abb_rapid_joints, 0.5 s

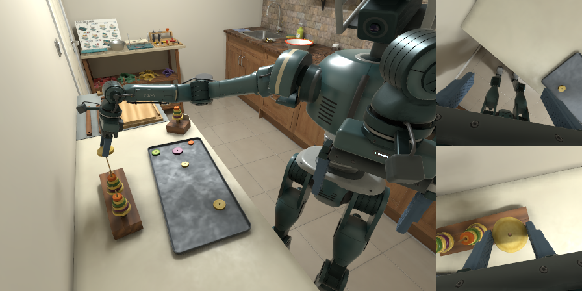R joints 41 65 -15 57 -122 81 2, 484 -678 182, 33 -16 -93, -43 -90 0, 54. L joints 122 21 -100 80 -61 97 -122, 475 81 403, 0 0 -100, 0 -100 0, 110. Torso joints 493. Base. Camera 807 68 690, -65 -49 -57, -60 80 0
T_ROB_R: MoveAbsJ [41.4,65.4,-15.0,57.3,-122.1,81.4,1.5], vmax, fine, tool0;
T_ROB_R: g_MoveTo 53.9;
T_ROB_L: MoveAbsJ [122.4,21.3,-100.2,80.0,-60.8,97.3,-121.9], vmax, fine, tool0;
T_ROB_L: g_MoveTo 110.0;
Set_torso [493.1];
Set_base [0.0,0.0,0.0];

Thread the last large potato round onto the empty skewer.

T_ROB_R: MoveAbsJ [42.4,64.6,-15.5,55.9,-122.9,80.6,0.9], vmax, fine, tool0;
T_ROB_R: g_MoveTo 52.0;
Set_base [-0.1,0.0,0.0];
